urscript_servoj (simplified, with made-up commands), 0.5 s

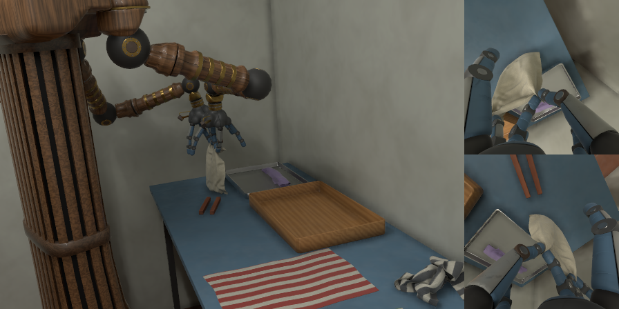R joints 18 69 -95 96 68 -81 10, 621 93 209, 4 10 -99, 35 93 10, 0, tips 0 -4 179, 115 0 177, 0 14 177, -121 0 176. L joints 57 47 -82 108 45 -94 -62, 683 228 209, 22 -10 -97, 23 97 -5, 0, tips 0 3 178, 116 0 177, 0 -15 178, -116 0 177. Torso joints 512. Base. Camera -579 -1548 725, 59 76 -26, 77 -63 -8
right: servoj([0.3195, 1.2095, -1.6628, 1.6741, 1.1806, -1.4169, 0.1736])
right: rq_move(255)
right: set_thumb([0.000, -0.004, 0.179])
right: set_index([0.115, 0.000, 0.177])
right: set_middle([0.000, 0.014, 0.177])
right: set_ring([-0.121, 0.000, 0.176])
left: servoj([0.9981, 0.8159, -1.4392, 1.8863, 0.7862, -1.6429, -1.0888])
left: rq_move(255)
left: set_thumb([0.000, 0.003, 0.178])
left: set_index([0.116, 0.000, 0.177])
left: set_middle([0.000, -0.015, 0.178])
left: set_ring([-0.116, 0.000, 0.177])
set_torso([0.512])
set_base([0.000, 0.000, 0.0000])

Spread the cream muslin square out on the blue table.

right: servoj([0.3074, 1.1821, -1.6986, 1.6864, 1.1438, -1.3934, 0.2131])
right: set_thumb([0.000, 0.009, 0.171])
right: set_middle([0.000, -0.001, 0.169])
right: set_ring([-0.120, 0.000, 0.176])
left: servoj([1.0507, 0.7880, -1.4905, 1.8963, 0.7649, -1.6461, -1.1052])
left: set_thumb([0.000, -0.008, 0.171])
left: set_middle([0.000, 0.001, 0.169])
set_torso([0.514])
set_base([0.000, 0.000, -0.0002])
